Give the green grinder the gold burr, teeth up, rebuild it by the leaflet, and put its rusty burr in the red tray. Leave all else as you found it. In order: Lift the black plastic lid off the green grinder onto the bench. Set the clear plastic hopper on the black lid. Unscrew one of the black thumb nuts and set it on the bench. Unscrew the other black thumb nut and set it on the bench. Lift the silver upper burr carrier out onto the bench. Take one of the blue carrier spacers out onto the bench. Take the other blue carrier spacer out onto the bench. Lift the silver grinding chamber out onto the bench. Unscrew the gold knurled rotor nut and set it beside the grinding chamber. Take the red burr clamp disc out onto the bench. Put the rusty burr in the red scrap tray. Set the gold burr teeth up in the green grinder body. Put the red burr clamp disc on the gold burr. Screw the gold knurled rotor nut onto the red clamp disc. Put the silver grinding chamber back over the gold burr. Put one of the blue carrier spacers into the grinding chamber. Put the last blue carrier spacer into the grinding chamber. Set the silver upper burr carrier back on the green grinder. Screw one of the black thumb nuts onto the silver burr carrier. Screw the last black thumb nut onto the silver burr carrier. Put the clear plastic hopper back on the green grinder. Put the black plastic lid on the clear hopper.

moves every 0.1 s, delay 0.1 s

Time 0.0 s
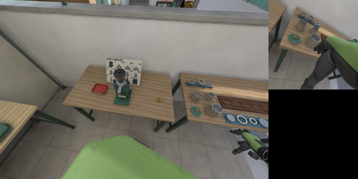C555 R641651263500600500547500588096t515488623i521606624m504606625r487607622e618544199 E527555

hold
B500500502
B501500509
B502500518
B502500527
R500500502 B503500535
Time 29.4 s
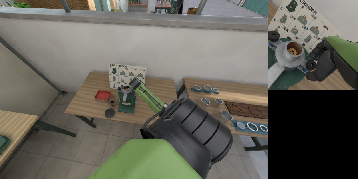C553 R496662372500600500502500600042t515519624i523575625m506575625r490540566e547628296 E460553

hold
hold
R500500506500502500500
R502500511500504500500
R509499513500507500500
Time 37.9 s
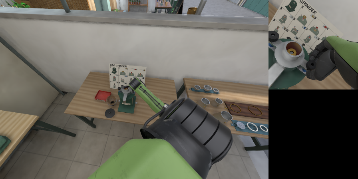C553 R495661373500600500503500600026t515522624i523564626m506563626r490540566e547627296 E460553

Rt501515497i499498498m500498497r500500497
Rt501514497i499495499m500495498
Rm500494498r500500497
Ri500495499r500500497
Rt500509498
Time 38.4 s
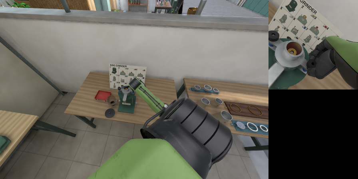C553 R495662373500600500503500600021t515529624i523564625m507564624r490540562e547627296 E460553

Rt500507499i500497499m499495499r500501497
hold
Rt501508498r500501497
Rt501509498
R501500499
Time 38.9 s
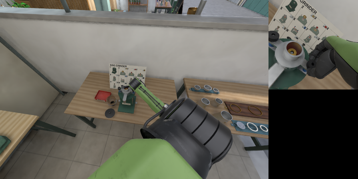C553 R495662373500600500503500600021t515528624i524564625m506563625r490541558e547627296 E460553

R502500498r500501498
R502499498
hold
hold
R500500499500493496500
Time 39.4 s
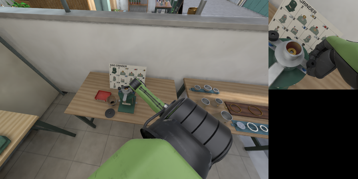C553 R496661372500600500504500600021t516529624i524565625m506564625r490542556e548627296 E460553

R499499499500487492500t499509498i499495499r500501500
R499498499501485491500t499511497i499494498m500494497
R499496499501487491500i499493498m500493497
R500489499t499513496i499492498m500492497
R503482499500501498500
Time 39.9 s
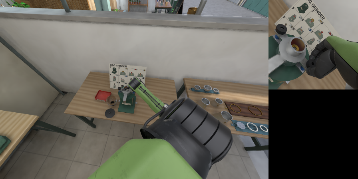C553 R496659372513599503483500599020t516529624i524565625m506564625r490543556e546627296 E460553

R511485496500507500500
R519494494500510501500
R529507491500513501500t500509498i499496499m500494498
R536518489500514501500
R537528488500511501500
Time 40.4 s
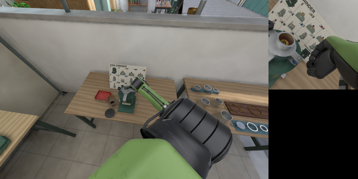C553 R508659368512599500502500600021t515528624i523564625m506563625r490543556e557624295 E460553

R535534489500507501500
R533537489500504501500
R533538489500502501500
R533538489500500501500
R533537490500497501500
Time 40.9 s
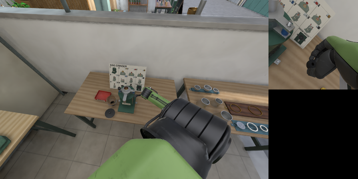C553 R526679362510599499509500600021t515528624i523564625m506563625r490543556e572619286 E460553

R532537490500495501500
R532538490500493502500
R532538489500492502500t500512497
R532537489500492501500t500513497i500495499m500493498
R532537490500492501500t501514496i499494498m500493497
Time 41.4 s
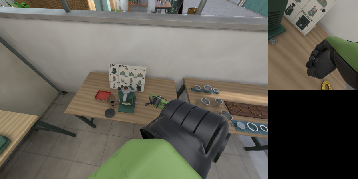C553 R543699356508600500497500600021t515528624i523564625m506564625r490543556e580615280 E460553

R531537491500494501500m500492497
R525535493500496501500
R518532495500498501500
R509524497500499501500
R503516499
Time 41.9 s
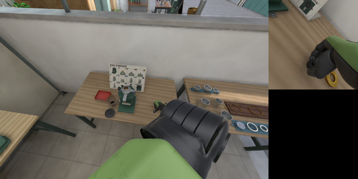C553 R555717352506600500489500599020t515528624i523564625m506563625r490543556e575619278 E460553

R500507501t501512497i500495499m500493497
R500502501t500509498i500496500m500494498
hold
Ri499496499
Rt500508498i499497499m500496498
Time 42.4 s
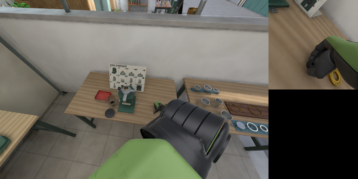C553 R555719352506600500489500599021t515528624i524564625m507563625r490543556e573620278 E460553

Rt500503500i500499500m500499500
Rt500499500i500501500m500501500
R500499500t500498500i500502500m500502500
Rt500497500i500504500m500503500
R500499500t500496500i500505500m500504500
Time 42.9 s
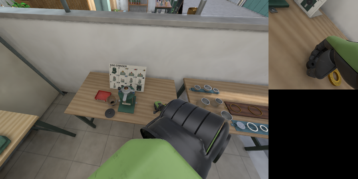C553 R555719352506600500489500599026t515525625i524566625m507566626r490543556e574620278 E460553

R500497500t500497500m500504500r500498504
R500489500t500494500i500507500m500508500r500499505
R498481500500501500500i500506500r500499505
R491471502500503501500r500499505
R482463505500505501500r500499505
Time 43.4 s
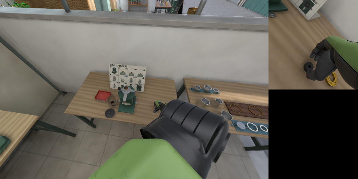C553 R554711353506600500492500600041t515519625i524575626m507575626r490541562e579616278 E460553

R472458507500508501500r500499504
R466458507500511500500
R464457508500513500500
R464458508500514501500
R464459508500513501500
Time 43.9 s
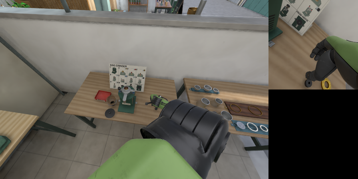C553 R537688357504600500512500599042t515518625i524575625m507575626r490540566e580614282 E460553

R464459509500512500500
R464458509500508500500
R464458509500505500500
R464458509500502501500
R464459509500499501500
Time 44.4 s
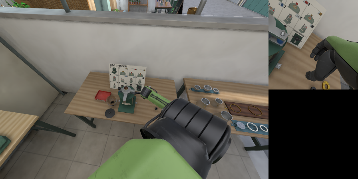C553 R517665363503600500526500597042t515518625i524575625m507575626r490540566e567621290 E460553

R462462510500494500500
R459465511500489500500
R455473512500485501500
R452483512500482501500
R450494512500481501500
